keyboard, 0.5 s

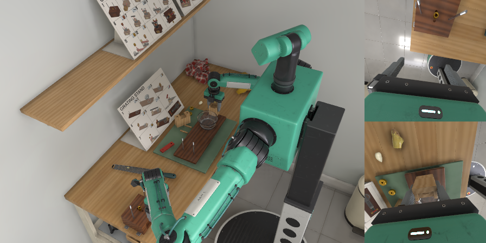R 112 1386 1541, 1 100 1, 87 -1 -49, 52. L -170 1282 804, 1 100 0, 51 0 86, 110. Base. Camera 1483, -4 69 72, 100 6 0

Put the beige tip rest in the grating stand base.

R> f17 x10
